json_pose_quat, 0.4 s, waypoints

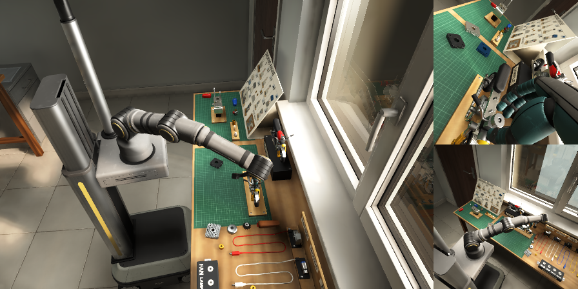R 500 -270 140, 0 0 -100, 37 93 0, 25, tips 13 20 105, 20 58 105, 5 58 106. Base. Camera 264 -956 998, 10 72 -68, 98 -18 -5
{"arm": {"position": [0.500, -0.270, 0.140], "rotation": [0.000, -0.187, -0.982, 0.001], "gripper": 0.025, "thumb": [0.013, 0.020, 0.105], "index": [0.020, 0.058, 0.105], "middle": [0.005, 0.058, 0.106]}, "base": [0.000, 0.000, 0.000]}

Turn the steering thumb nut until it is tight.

{"arm": {"rotation": [0.001, -0.189, -0.982, 0.000], "gripper": 0.013, "thumb": [0.013, 0.027, 0.105], "index": [0.020, 0.054, 0.105], "middle": [0.005, 0.052, 0.106]}, "base": [0.000, -0.001, 0.000]}
